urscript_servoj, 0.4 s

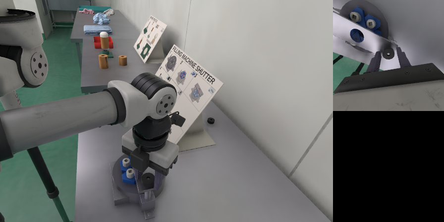R joints 105 98 -89 132 -83 85 -19, 520 -223 118, 0 0 -100, 72 -70 -1, 44. Torso joints 687. Base. Camera 462 -500 503, 25 79 -56, 97 -24 8
servoj([1.8243, 1.7077, -1.5584, 2.2958, -1.4548, 1.4910, -0.3315])
rq_move(154)
set_torso([0.687])
set_base([0.000, 0.000, 0.0000])

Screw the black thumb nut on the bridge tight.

servoj([1.8277, 1.6712, -1.5408, 2.2968, -1.4692, 1.5227, -1.2172])
